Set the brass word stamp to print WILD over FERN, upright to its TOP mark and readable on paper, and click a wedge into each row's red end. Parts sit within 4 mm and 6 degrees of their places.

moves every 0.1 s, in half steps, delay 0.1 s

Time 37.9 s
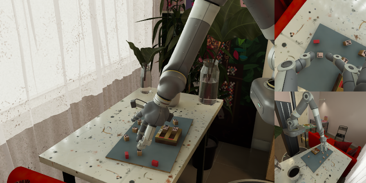C522 R500638466457590502497496600030t500472675i530625657m500526678r470619662e575488464

R502508501
R502518501t500501500m500498500
R502524501i500499501m500497499r500505495
R500526500500498500500t500500501i500500501m500499500r500506495
R500522500t500508500m500496500
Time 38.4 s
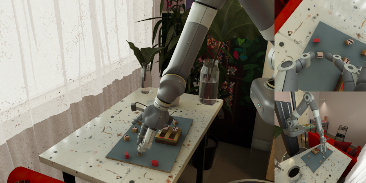C522 R500642466458591502497496600028t500473675i530625657m500524678r470619662e573490465

R499516502t500504500
R500508500t500505500m500496500
Rt500505500m500496500
Ri500501499m500496500
Rt500501499i500500499m500497499r500499500
Rt500504498i500497502m500492497r500496503
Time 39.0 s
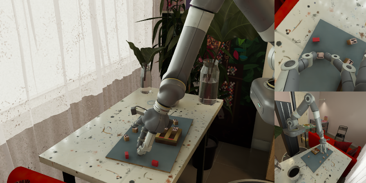C522 R500645466457590502496496600018t500479676i530624658m500520678r470625657e570492465

R500490500i500493506m500491497r500493506
R501476503t500506498i500493506m500491497r500492506
R508462509500490500500i500494504r500492506
R514454520500480500500i500495504r500492506
R520454528500474500500i500495503r500492505
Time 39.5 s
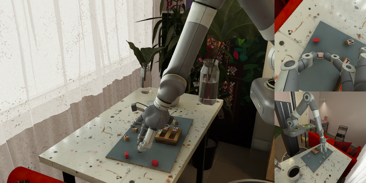C522 R501639467457590500491496600017t500479676i530611668m500519678r470614665e576487471

R523470527500472500500i500494504r500492505
R521484524498474499500r500492505
R520490523498476499500i500495503r500492505
R520490523498474499500i500497501r500492505
R518490523498474499500
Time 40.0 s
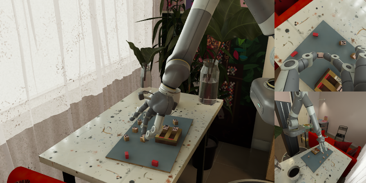C522 R507633473458590491469496595017t500479676i530605672m500519678r470603672e582483489

R519492525500476500500i500497501
R521496526500474500500i500495502r500499500
R523498525498472499500i500494503
R520500528498472499500i500494503
R520502528498472499500r500498501
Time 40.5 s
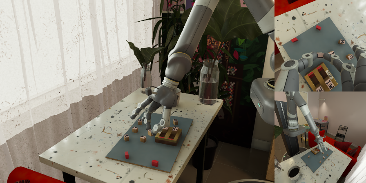C522 R513631481463591479444496583017t500479676i530598675m500519678r470598675e590485514

R521502526498470499500e530524573
R524502529500468500500e531524570
R532510538500458500500e538540589
R538518549498448499500
R535522546498454499500
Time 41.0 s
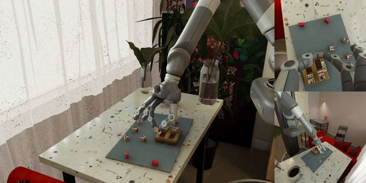C522 R521632489472591468419496558017t500479676i530595677m500519678r470596676e600495537

R525524532500466500500
R514520515501480498500
hold
hold
R501500498
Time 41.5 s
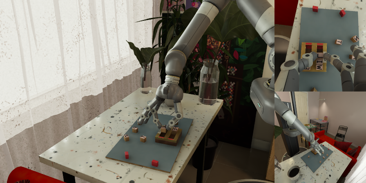C522 R526637496481590462408496539017t500479676i530595677m500519678r470596676e603502545

hold
R502502501
R502504501500502500500
R501506503
R501508503
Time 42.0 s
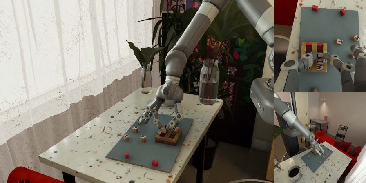C522 R526637496480591463408496540017t500479676i530595677m500519678r470596676e602502545

R501508503
R501508503
R501506503
hold
hold
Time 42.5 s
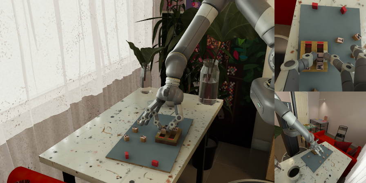C522 R526639496480591463408496540017t500479676i530595677m500519678r470596676e602503546

Rr500499500
R500500500503500499500t500502499m500496499
R500498500t500499500m500501500r500501500
R500498500503500499500t500498500m500502500r500501500
Rt500497500m500503500
hold
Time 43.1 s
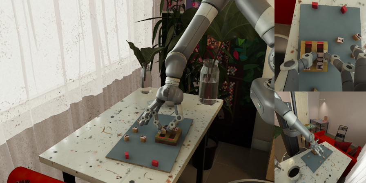C522 R526639496481591464408496540021t500477676i530595677m500521678r470596676e601502544

Rt500498500i500507497r500507497
Ri500517491m500501500r500516491
Rt500499500i500518489r500520487
R500498500i500514490r500516489
R498494499i500513490r500512491
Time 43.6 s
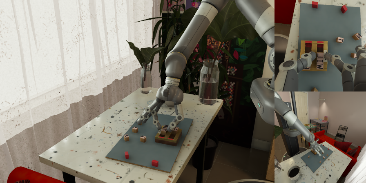C522 R526639497481591464408496540025t500475676i530609669m500523678r470610669e601502544

R496490501i500511492r500507494
R497484503i500508494r500505496
R503478505500504500500t500497500m500503500r500504496
R513474519500518500500i500501499
R525474538499534502500t500498500m500502500r500505496
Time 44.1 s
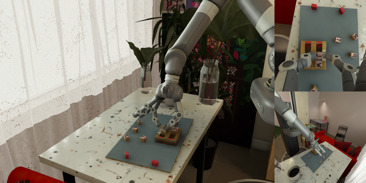C522 R526635498480591465410496543028t500474676i530624658m500524678r470621660e605498542

R542482563497554501500r500503497
R553496581497572501500i500502498r500503497
R555514586499576502500
R551526580499570502500
R537528559500552500500i500503497
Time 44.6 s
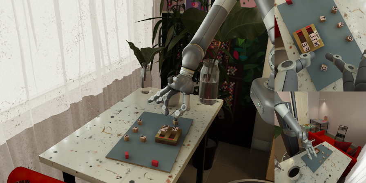C522 R537633515463591479443496582030t500472676i530623659m500525678r470624657e617489537

R524524535500532500500
R509514516500514500500
hold
hold
hold
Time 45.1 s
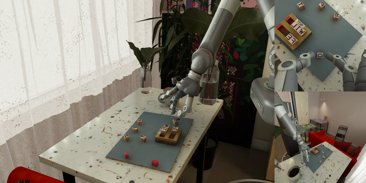C522 R543638525458590489468497595030t500472676i530622659m500525678r470625657e618488536

R500510500
R501520503i500502498m500499500
R500524500t500503499i500501499m500495499r500498502
R500524500t500503500i500503497m500497500r500500501
R500520500t500505500m500495500
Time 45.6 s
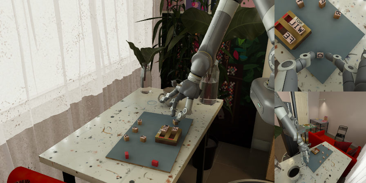C522 R543642525459590489468497595028t500473676i530621660m500524678r470625657e615490538

R500516500m500496500
Rt500505500m500495500
Rt500505500m500501500r500501499
Rt500501500i500503497m500498500
Rt500502499i500501499m500493498r500499501
R500498500t500504498i500496503m500490496r500494505
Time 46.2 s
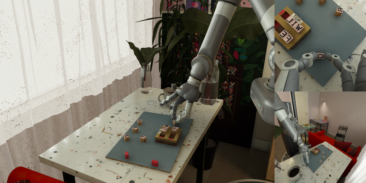C522 R543645525459590489468497595019t500479676i530621660m500521678r470623658e612493540

R500486500i500493505m500491497r500491507
R500468500t500506498i500493505m500491497r500491507
R497448497502496501500i500496503r500492506
R492438487500490500500i500499500r500492505
R480440466500476500500i500501499r500492505
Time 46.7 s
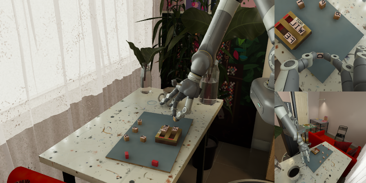C522 R543638525459590490467496594017t500479676i530608670m500518677r470613667e617488536

R467450442500458500500i500501499r500493504
R453470421498440499500r500493504
R445490408498430499500e464542545
R441502404497428501500r500495503
R447508413497436501500
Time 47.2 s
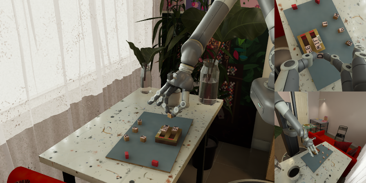C522 R533627507468591473430496571017t500479676i530603673m500518678r470602673e617488537

R462524437500454500500
R479538461500472500500
R489538482
R497532497499498502500
R500518500
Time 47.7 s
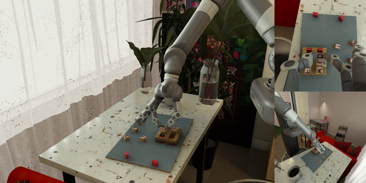C522 R524634492481591462408497539017t500479676i530603673m500518678r470599675e601500543

R502504501500500500500
hold
hold
R500504500
R502506501
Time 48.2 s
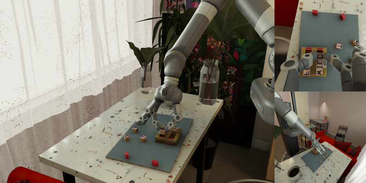C522 R524637492480591462408496539017t500479676i530603673m500518678r470599675e600502544

R501508503
R499508502
R499508502
R501506503
R501504503
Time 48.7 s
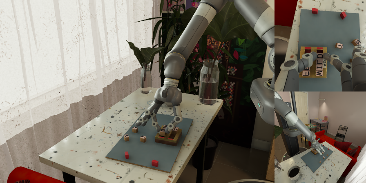C522 R524639492480591462408496539017t500479676i530603673m500518678r470599675e599503544

R501502503
hold
hold
hold
R501500498503500499500t500503499i500503499m500496499
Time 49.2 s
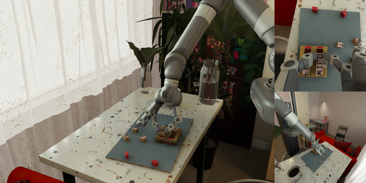C522 R524639493480591462408496539017t500479676i530603673m500518678r470599675e599503545

R500500500504500499500t500501500i500501500m500499500
Rt500498500m500501500
Rt500497500m500503500
Rt500497500
Ri500502499r500502499
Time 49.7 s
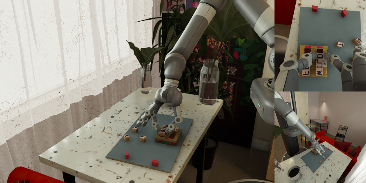C522 R525639493481591464408496539022t500476676i530603674m500521678r470599675e598502543

Ri500509494m500502500r500513492
Ri500515489r500515491
R500498500i500511492r500515490
R500488500i500510492r500511491
R499476502501496498500t500497500i500509492m500503500r500509492
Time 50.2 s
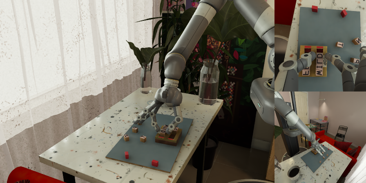C522 R524639493481591464408496539025t500475676i530615665m500523678r470615665e598502543

R493468508503482499500i500508493r500510491
R484466518504468499500m500502500
R473478531507448498500r500509492
R468492540511430497500r500505496
R462500544513420500500r500505496e451550513
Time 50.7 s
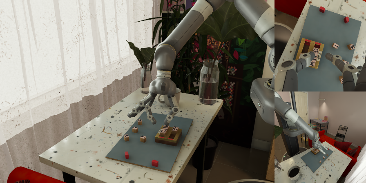C522 R520632499496594465400496500030t500472676i530624657m500525678r470622659e597505545

R462500544512416502500r500502498
R464500545511416504500
R462500544513416506500r500502498
R464500545512416508500
R466500544509416510500
